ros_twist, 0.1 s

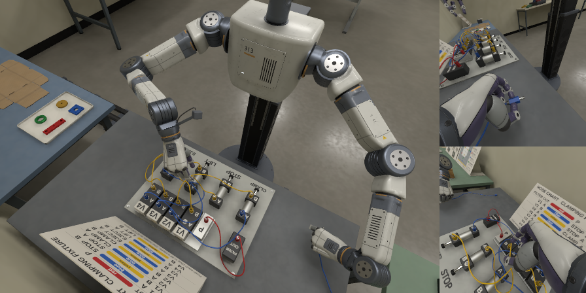R 533 -33 217, -17 29 -94, 86 50 0, 20, tips 14 22 124, 15 71 125, 6 43 74, -10 41 66, -21 39 59. L 430 450 33, -43 -2 -90, 4 100 -4, 3, tips 18 -33 107, 20 -56 108, 7 -46 61, -10 -43 55, -22 -42 50. Base. Camera 814 211 897, -51 -26 -82, -50 87 3

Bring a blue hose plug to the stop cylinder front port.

right_twist: {linear: {x: 0.009, y: 0.070, z: 0.000}, angular: {x: 0.07, y: -0.06, z: 0.26}}
right_gripper: {position: 0.020}
right_thumb: {thumb_x: 0.000, thumb_y: 0.000, thumb_z: 0.000}
right_index: {index_x: 0.000, index_y: 0.000, index_z: 0.000}
right_middle: {middle_x: 0.000, middle_y: 0.000, middle_z: 0.000}
right_ring: {ring_x: 0.000, ring_y: 0.000, ring_z: 0.000}
right_little: {little_x: 0.000, little_y: 0.000, little_z: 0.000}
left_twist: {linear: {x: 0.029, y: -0.035, z: 0.209}, angular: {x: -0.22, y: -0.59, z: -0.21}}
left_gripper: {position: 0.000}
left_thumb: {thumb_x: 0.006, thumb_y: -0.028, thumb_z: -0.018}
left_index: {index_x: 0.008, index_y: 0.030, index_z: -0.018}
left_middle: {middle_x: 0.000, middle_y: 0.000, middle_z: 0.000}
left_ring: {ring_x: 0.000, ring_y: 0.000, ring_z: 0.000}
left_little: {little_x: 0.000, little_y: 0.000, little_z: 0.000}
cmd_vel: {linear: {x: 0.000, y: 0.000}, angular: {z: 0.00}}
